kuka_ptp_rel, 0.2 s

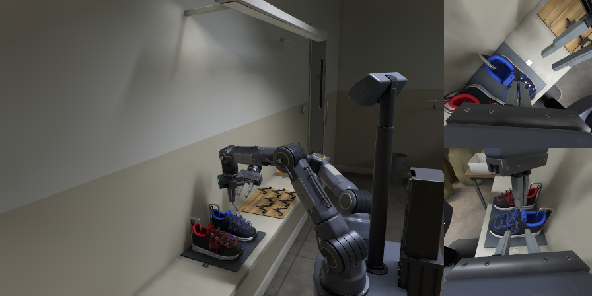R joints 43 61 81 78 -32 67 -67, 557 -105 172, 7 80 -59, 99 0 11, 30. L joints -39 48 -27 58 10 77 -33, 568 -10 181, 6 -17 -98, -77 -63 6, 4. Torso joints 471. Base. Camera -37 1133 719, 48 -85 -23, -87 -48 -4

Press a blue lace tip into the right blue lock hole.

R: PTP_REL {A1 -1.72, A2 -0.27, A3 -1.11, A4 -0.51, A5 -0.88, A6 -0.42, A7 0.48}
L: PTP_REL {A1 -0.21, A2 4.52, A3 -1.97, A4 -5.85, A5 -1.23, A6 5.08, A7 6.17}
L: GRIP(0.0)
